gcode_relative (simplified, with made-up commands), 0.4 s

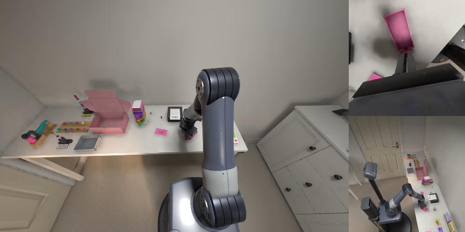R 456 66 46, 0 0 -100, -71 -71 0, 7. Base. Head 0 49. Camera 19 154 752, 66 0 -75, 0 -100 0

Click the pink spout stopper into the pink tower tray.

G91 G1 X-0.3 Y0.5 Z-1.9 A0.0 B0.0 C0.0 S0.0
